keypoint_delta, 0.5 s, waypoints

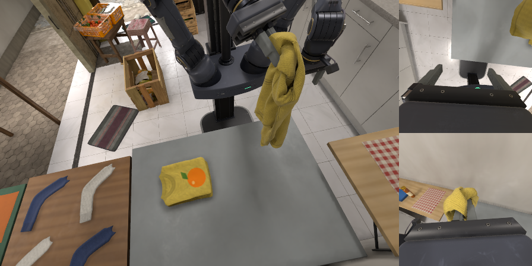R 130 279 339, 46 50 -73, -85 0 -53, 6. L 305 565 525, 0 100 0, -98 0 -20, 110. Base. Camera 911, -12 85 52, 99 14 0

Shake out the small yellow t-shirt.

R500500500504500503496500498 L500500500500500500500500500
